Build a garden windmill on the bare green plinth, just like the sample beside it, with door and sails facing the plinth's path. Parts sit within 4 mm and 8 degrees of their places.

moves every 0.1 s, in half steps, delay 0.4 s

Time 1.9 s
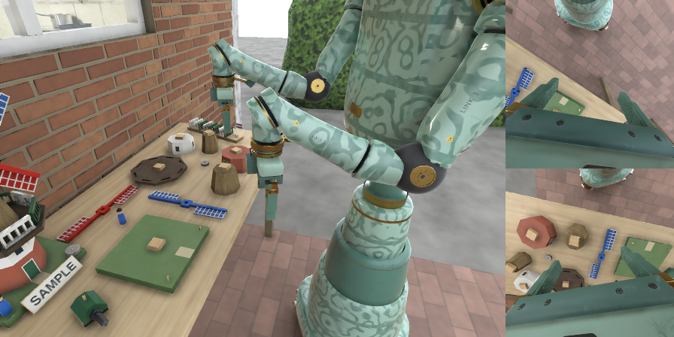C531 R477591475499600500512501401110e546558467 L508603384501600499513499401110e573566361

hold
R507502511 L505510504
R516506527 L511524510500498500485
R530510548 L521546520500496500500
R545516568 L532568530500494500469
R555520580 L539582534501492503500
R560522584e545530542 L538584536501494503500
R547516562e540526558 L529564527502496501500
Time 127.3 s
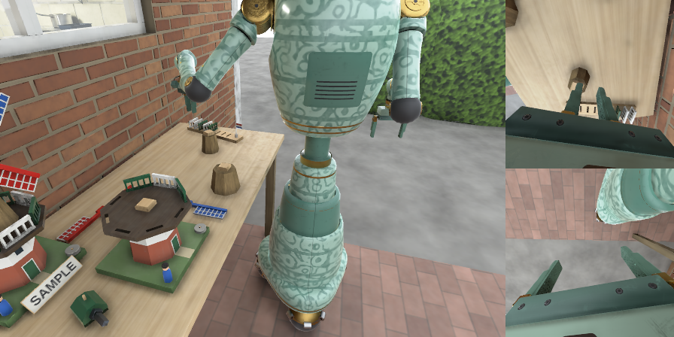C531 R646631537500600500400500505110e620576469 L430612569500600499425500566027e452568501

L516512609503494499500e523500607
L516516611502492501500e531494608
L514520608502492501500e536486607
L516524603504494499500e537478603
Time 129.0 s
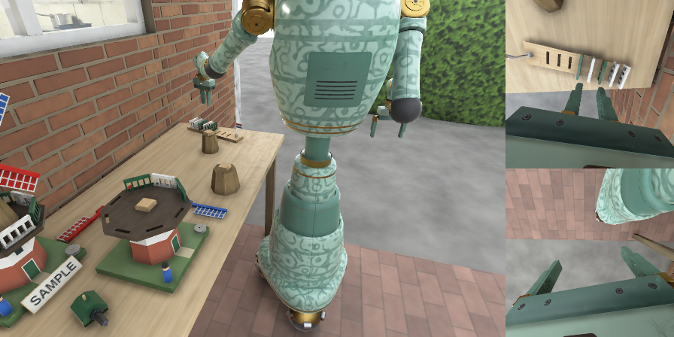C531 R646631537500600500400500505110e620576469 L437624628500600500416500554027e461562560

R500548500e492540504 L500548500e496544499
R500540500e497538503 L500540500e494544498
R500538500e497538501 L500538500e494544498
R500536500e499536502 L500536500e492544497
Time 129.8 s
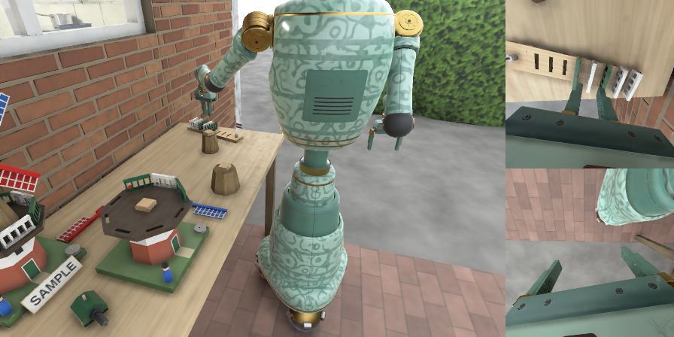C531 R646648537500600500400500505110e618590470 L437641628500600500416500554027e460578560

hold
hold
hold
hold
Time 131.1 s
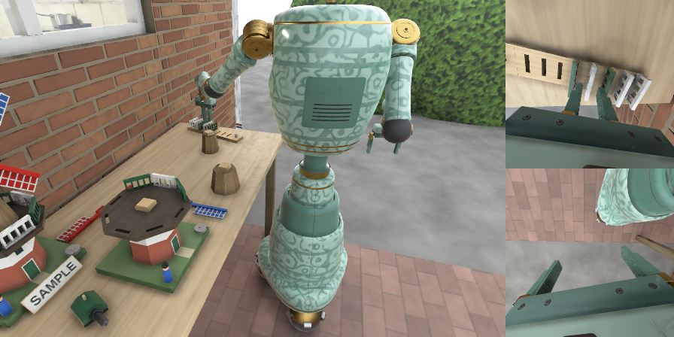C531 R646651537500600500400500505110e619594469 L436649628500600500416500554027e460583561

hold
L500498500502500501473
hold
L499500497
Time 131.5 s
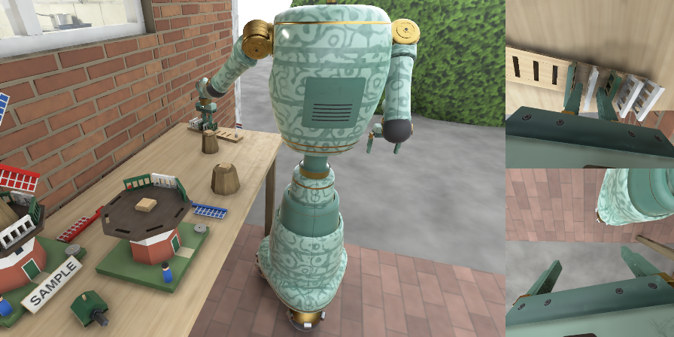C531 R646651537500600500400500505110e619594469 L436656628500600500416500554027e462583563

hold
hold
hold
L500484500
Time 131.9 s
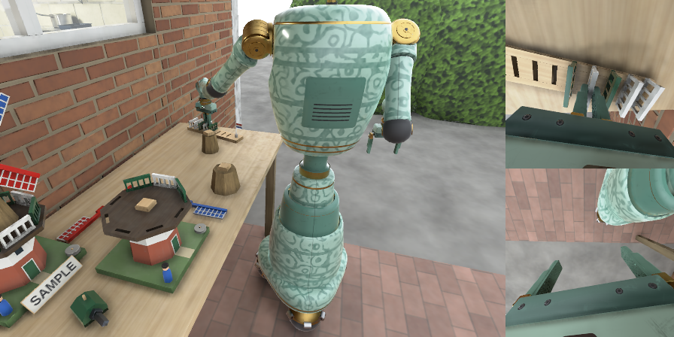C531 R646651537500600500400500505110e619594469 L436656628500600501416500554007e461583563

L499464496498504499500
L492440485498514499500
L484422471500526500500
L479410463500534500500
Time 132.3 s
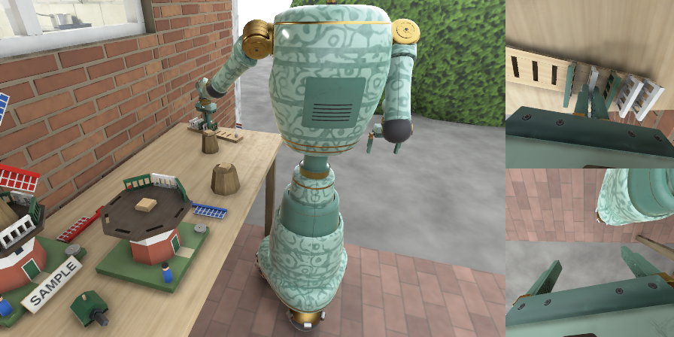C531 R646651537500600500400500505110e619594469 L436655628500600501416500554007e461583562

L476406458499536497500
L475402456499538497500
L474400453498538499500
L474400453498538499500
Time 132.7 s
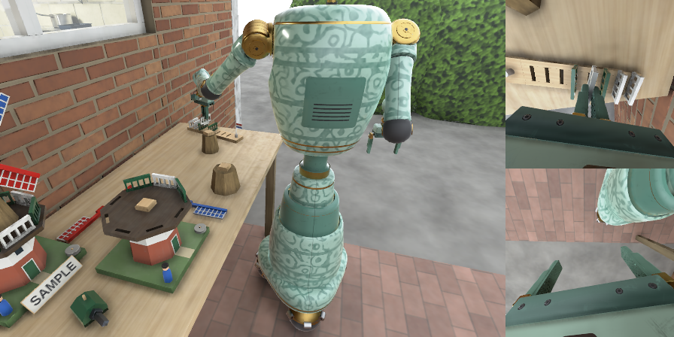C531 R646651537500600500400500505110e619594469 L434641624499600501424499565007e456583556

L474400453499538497500
L475402454499538497500e451442463
L477406456499536497500e459442465
L482426465499528497500
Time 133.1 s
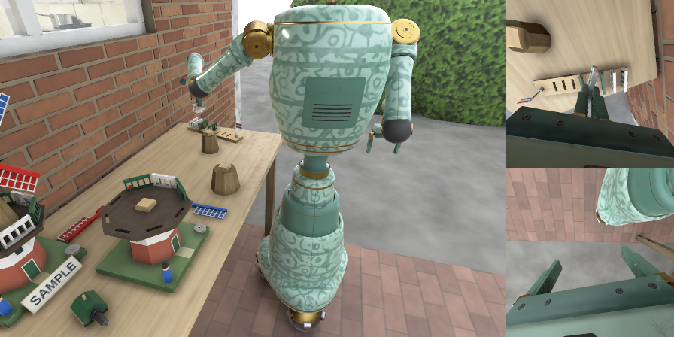C531 R646651537500600500400500505110e619594469 L429620615499600501445499583007e446578546

L486446474498520499500
L492472487498512499500
hold
L500498500500500500500
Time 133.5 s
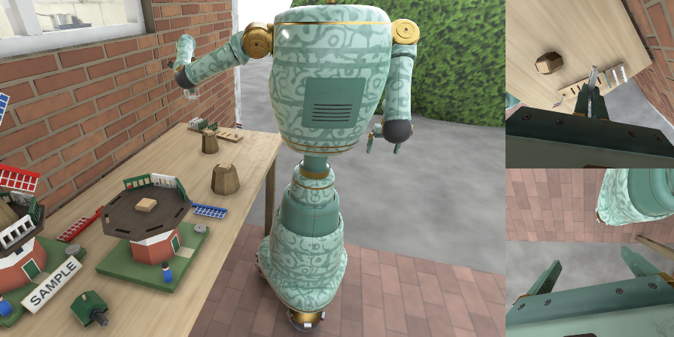C531 R646651537500600500400500505110e619594469 L424599605500600501469499595007e436566537

hold
hold
B498499504
B495498513
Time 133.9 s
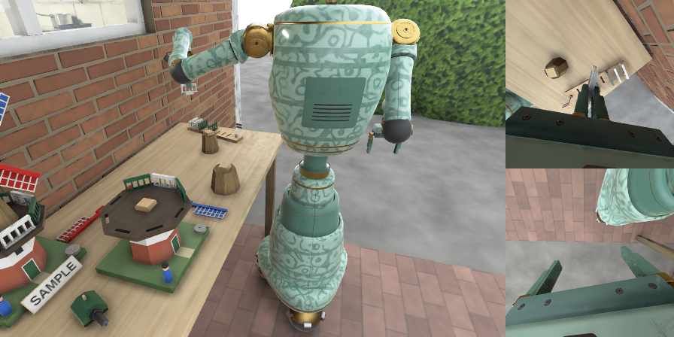C531 R646651537500600500400500505110e619594469 L422595603501600500476501597007e432560535

R501500498 B492497523
L501498498 B489495531
B485493540
B483492548
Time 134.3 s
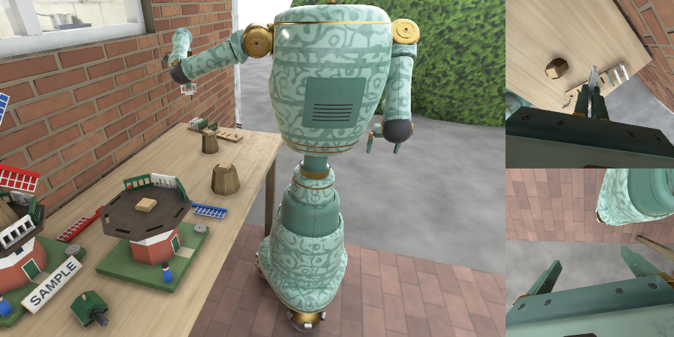C531 R646651538500600500400500504110e619594469 L422595601501600500475501597007e432560534

B480491555
B477489563
B476488568
B474487573
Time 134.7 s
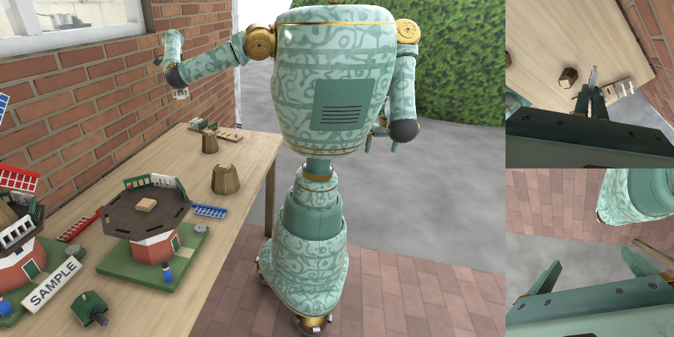C531 R644651540500600500400500493110e624594470 L415595580501600500465501593007e432560517

B472487575
B471487579
B471486582
B471485580
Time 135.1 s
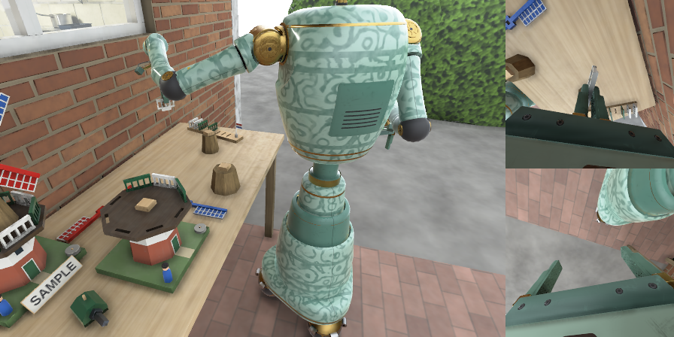C531 R641651545500600500403500474110e634594472 L408595540501600500447500585007e437560483

B471486580
B472486579
B473487575
B474488571
